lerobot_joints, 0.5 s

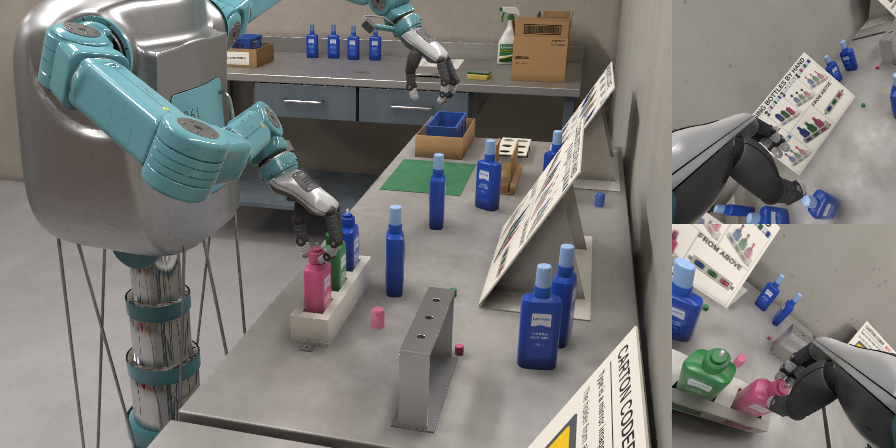R joints 73 35 -98 132 31 -102 112, 372 -127 146, 0 -1 -100, 96 -27 0, 22, tips 15 28 125, 21 65 126, 4 64 125. L joints -18 109 17 112 95 -43 17, 454 382 308, 0 0 -100, -97 26 0, 48, tips 15 -15 124, 21 -78 125, 4 -78 125. Torso joints 438. Base. Camera 761 -1314 649, -27 90 -34, 96 29 -1
{"right_j1.pos": 73.4, "right_j2.pos": 35.0, "right_j3.pos": -98.0, "right_j4.pos": 132.3, "right_j5.pos": 31.3, "right_j6.pos": -102.2, "right_j7.pos": 111.7, "right_grip.pos": 23, "right_thumb_x.pos": 14.5, "right_thumb_y.pos": 27.9, "right_thumb_z.pos": 124.8, "right_index_x.pos": 21.4, "right_index_y.pos": 65.1, "right_index_z.pos": 125.9, "right_middle_x.pos": 3.6, "right_middle_y.pos": 64.3, "right_middle_z.pos": 125.2, "left_j1.pos": -17.7, "left_j2.pos": 109.1, "left_j3.pos": 16.8, "left_j4.pos": 112.1, "left_j5.pos": 94.7, "left_j6.pos": -43.2, "left_j7.pos": 17.2, "left_grip.pos": 50, "left_thumb_x.pos": 14.9, "left_thumb_y.pos": -15.2, "left_thumb_z.pos": 124.3, "left_index_x.pos": 21.1, "left_index_y.pos": -78.1, "left_index_z.pos": 125.4, "left_middle_x.pos": 4.3, "left_middle_y.pos": -78.3, "left_middle_z.pos": 125.0, "t1.pos": 437.5, "forward.pos": 0.0, "left.pos": 0.0, "turn_left.pos": 0.0}

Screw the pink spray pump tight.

{"right_j1.pos": 82.0, "right_j2.pos": 51.3, "right_j3.pos": -105.6, "right_j4.pos": 133.1, "right_j5.pos": 34.4, "right_j6.pos": -59.0, "right_j7.pos": 66.4, "right_grip.pos": 34, "right_thumb_x.pos": 14.8, "right_thumb_y.pos": 22.0, "right_thumb_z.pos": 124.8, "right_index_x.pos": 21.4, "right_index_y.pos": 70.2, "right_index_z.pos": 125.9, "right_middle_x.pos": 3.6, "right_middle_y.pos": 70.2, "right_middle_z.pos": 125.2, "left_j1.pos": -17.9, "left_j2.pos": 109.0, "left_j3.pos": 16.9, "left_j4.pos": 111.9, "left_j5.pos": 94.8, "left_j6.pos": -43.2, "left_j7.pos": 17.0, "left_grip.pos": 50, "left_thumb_x.pos": 14.9, "left_thumb_y.pos": -15.2, "left_thumb_z.pos": 124.3, "left_index_x.pos": 21.1, "left_index_y.pos": -78.1, "left_index_z.pos": 125.4, "left_middle_x.pos": 4.3, "left_middle_y.pos": -78.3, "left_middle_z.pos": 125.0, "t1.pos": 437.5, "forward.pos": 0.0, "left.pos": 0.0, "turn_left.pos": 0.0}
